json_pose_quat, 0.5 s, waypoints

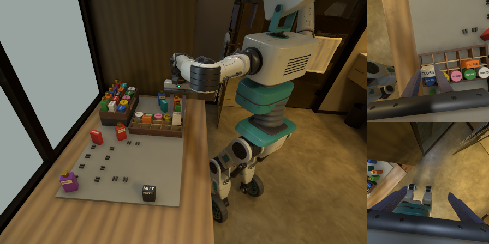R 362 -87 442, 0 0 -100, 0 -100 0, 128. L 178 448 112, -12 8 -99, 59 81 0, 41. Base. Camera -470 880 664, 64 -47 -61, -55 -83 6
{"right": {"position": [0.362, -0.087, 0.442], "rotation": [0.000, -1.000, 0.000, 0.000], "gripper": 0.128}, "left": {"position": [0.178, 0.448, 0.112], "rotation": [0.069, -0.310, -0.948, -0.021], "gripper": 0.041}, "base": [0.000, 0.000, 0.000]}

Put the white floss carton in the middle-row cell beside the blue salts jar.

{"left": {"position": [0.178, 0.448, 0.084], "gripper": 0.039}}
